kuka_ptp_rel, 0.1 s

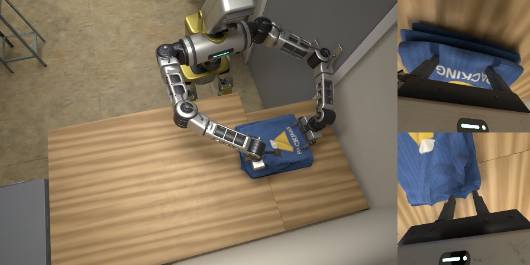R joints 97 9 -102 57 -71 75 -37, 562 -7 137, 3 21 -98, 99 -13 1, 40. L joints 78 49 -83 78 -88 83 110, 513 278 62, -2 -18 -98, 99 -13 0, 109. Torso joints 374. Base. Camera 748 -375 1223, -34 16 -93, 36 93 3

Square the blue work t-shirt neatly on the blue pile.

R: PTP_REL {A1 0.01, A2 -0.76, A3 0.33, A4 -0.95, A5 0.21, A6 0.14, A7 -0.15}
R: GRIP(50.2)
